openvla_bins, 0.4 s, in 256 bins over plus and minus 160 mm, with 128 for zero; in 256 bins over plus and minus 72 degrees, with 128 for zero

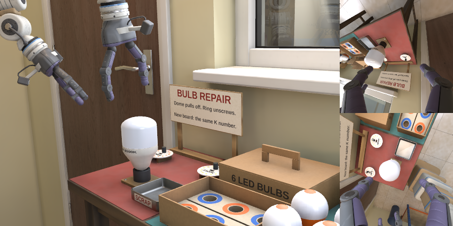R -93 -59 864, 14 95 29, -54 32 -78, 106, tips 0 -62 146, 0 61 147. L -228 -38 1000, 66 74 14, -29 8 95, 108, tips 0 63 146, 0 -62 147. Base. Camera 361, -4 -98 -21

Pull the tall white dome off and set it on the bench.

132 137 138 122 82 111 215 128 128 128 128 128 128 135 152 113 64 89 107 220 128 128 128 128 128 128 128 128 128
